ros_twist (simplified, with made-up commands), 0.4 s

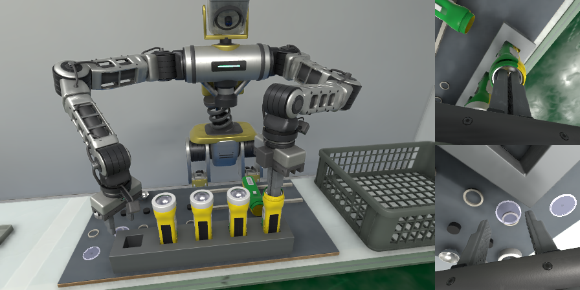R 435 -341 57, -14 -13 -98, 76 -65 -2, 47. L 516 38 180, 0 0 -100, 94 34 0, 3. Base. Camera 957 -138 520, -89 10 -44, 12 99 -2

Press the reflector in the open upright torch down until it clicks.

right_twist: {linear: {x: 0.000, y: 0.000, z: 0.000}, angular: {x: 0.00, y: 0.00, z: 0.00}}
right_gripper: {position: 0.047}
left_twist: {linear: {x: 0.000, y: 0.000, z: -0.018}, angular: {x: 0.00, y: 0.00, z: 0.00}}
left_gripper: {position: 0.006}
cmd_vel: {linear: {x: 0.000, y: 0.000}, angular: {z: 0.000}}
